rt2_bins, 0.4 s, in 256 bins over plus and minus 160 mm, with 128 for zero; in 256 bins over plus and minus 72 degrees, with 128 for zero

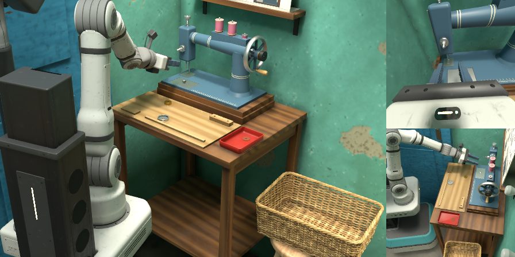R 635 38 139, 90 -27 -34, -29 -96 -1, 37. Base. Camera -974 -716 793, 82 34 -46, 39 -92 1

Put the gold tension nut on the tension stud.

0 115 125 110 136 153 129 168 128 128 128
